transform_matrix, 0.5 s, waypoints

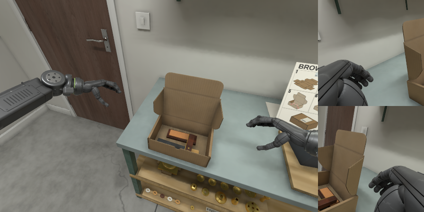R 448 -253 175, 14 60 -79, 91 23 34, 61, tips 12 2 104, 18 76 106, 4 76 105, -10 76 102, -23 78 91. L 574 261 174, -2 -61 -79, -82 46 -34, 61, tips 12 -3 105, 18 -76 105, 3 -76 105, -10 -77 102, -23 -78 91. Base. Head 7 42. Camera 134 11 550, 74 10 -67, 13 -99 0
right matrix: -0.381 0.914 0.141 0.448 0.767 0.228 0.599 -0.253 0.515 0.337 -0.788 0.175; gripper: 0.061; thumb: 0.012 0.002 0.104; index: 0.018 0.076 0.106; middle: 0.004 0.076 0.105; ring: -0.010 0.076 0.102; little: -0.023 0.078 0.091
left matrix: -0.570 -0.822 -0.020 0.574 -0.641 0.460 -0.614 0.261 0.514 -0.337 -0.789 0.174; gripper: 0.061; thumb: 0.012 -0.003 0.105; index: 0.018 -0.076 0.105; middle: 0.003 -0.076 0.105; ring: -0.010 -0.077 0.102; little: -0.023 -0.078 0.091
base: 0.000 0.000 0.000
head: 0.129 0.733

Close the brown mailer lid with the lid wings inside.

right matrix: -0.381 0.914 0.140 0.534 0.768 0.228 0.599 -0.217 0.516 0.335 -0.788 0.202; index: 0.017 0.076 0.106; little: -0.023 0.078 0.090
left matrix: -0.674 -0.728 -0.127 0.609 -0.533 0.598 -0.598 0.124 0.511 -0.335 -0.791 0.202; thumb: 0.012 -0.002 0.105; middle: 0.004 -0.076 0.105
